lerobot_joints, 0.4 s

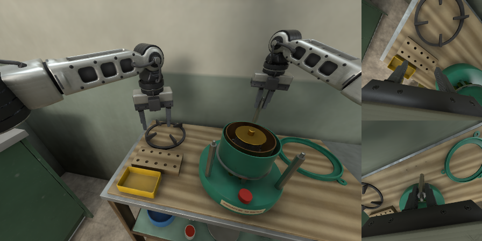R joints 94 50 -76 64 -96 105 -137, 532 -392 209, 1 -1 -100, -50 -87 0, 17. L joints 99 7 -91 66 -81 94 -117, 507 4 183, 0 0 -100, 7 -100 0, 68. Torso joints 390. Base. Camera 127 -15 460, 81 -14 -58, -17 -99 0
{"right_j1.pos": 93.6, "right_j2.pos": 49.8, "right_j3.pos": -76.3, "right_j4.pos": 63.9, "right_j5.pos": -95.7, "right_j6.pos": 105.5, "right_j7.pos": -136.8, "right_grip.pos": 16, "left_j1.pos": 99.2, "left_j2.pos": 7.4, "left_j3.pos": -91.3, "left_j4.pos": 66.5, "left_j5.pos": -81.5, "left_j6.pos": 93.7, "left_j7.pos": -116.9, "left_grip.pos": 62, "t1.pos": 390.0, "forward.pos": 0.0, "left.pos": 0.0, "turn_left.pos": 0.0}

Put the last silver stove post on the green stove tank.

{"right_j1.pos": 97.3, "right_j2.pos": 50.3, "right_j3.pos": -79.6, "right_j4.pos": 79.9, "right_j5.pos": -88.0, "right_j6.pos": 106.6, "right_j7.pos": -146.5, "right_grip.pos": 9, "left_j1.pos": 99.3, "left_j2.pos": 7.4, "left_j3.pos": -91.3, "left_j4.pos": 66.4, "left_j5.pos": -81.4, "left_j6.pos": 93.8, "left_j7.pos": -116.9, "left_grip.pos": 63, "t1.pos": 389.1, "forward.pos": 0.0, "left.pos": 0.0, "turn_left.pos": 0.0}
